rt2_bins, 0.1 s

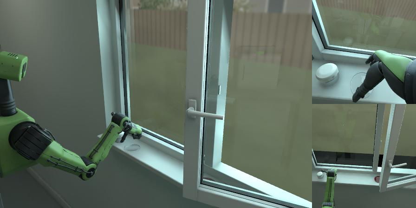R 645 -36 65, 9 41 -91, 97 -23 0, 72, tips 15 -12 123, 16 105 124, 6 43 75, -10 40 66. Camera -259 -1172 811, 65 67 -35, 71 -70 -1

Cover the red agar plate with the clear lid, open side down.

0 128 128 124 128 128 126 64 128 128 128 128 128 128 128 128 128 128 128 128
